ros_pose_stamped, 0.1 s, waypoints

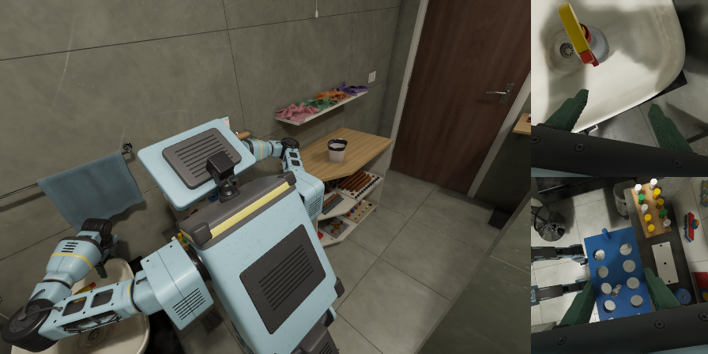R 405 -94 222, 0 41 -91, 100 0 0, 64. L 483 431 135, 12 22 -97, 79 -61 -4, 85. Base. Camera -403 232 864, 67 -49 -56, -65 -75 -12
right_pose: {position: {x: 0.4050, y: -0.0937, z: 0.2223}, orientation: {x: -0.691, y: -0.692, z: -0.150, w: 0.148}}
right_gripper: {position: 0.0636}
left_pose: {position: {x: 0.4829, y: 0.4306, z: 0.1350}, orientation: {x: -0.890, y: -0.437, z: -0.103, w: 0.076}}
left_gripper: {position: 0.0851}
base: {forward: 0.0000, left: 0.0000, turn_left: 0.000}

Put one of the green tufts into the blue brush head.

right_pose: {position: {x: 0.4049, y: -0.0939, z: 0.2219}, orientation: {x: -0.691, y: -0.692, z: -0.150, w: 0.149}}
right_gripper: {position: 0.0536}
left_pose: {position: {x: 0.4895, y: 0.3707, z: 0.1243}, orientation: {x: -0.952, y: -0.281, z: -0.107, w: 0.060}}
base: {forward: -0.0002, left: -0.0006, turn_left: 0.000}
